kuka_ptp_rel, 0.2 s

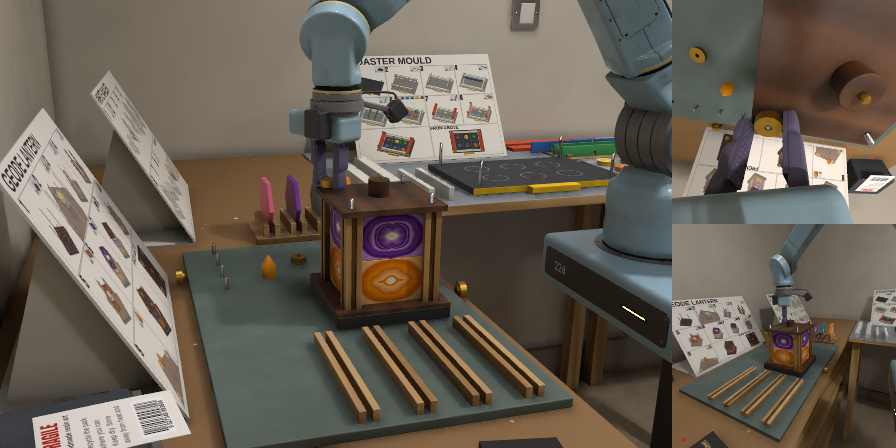R joints -11 29 -18 103 -4 57 -53, 554 -19 179, 0 0 -100, -44 90 0, 30. Torso joints 530. Base. Camera 806 905 406, -25 -92 -29, -97 26 0

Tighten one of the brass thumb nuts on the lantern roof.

PTP_REL {A1 4.06, A2 -0.94, A3 5.07, A4 0.87, A5 -3.10, A6 -0.92, A7 -22.08}
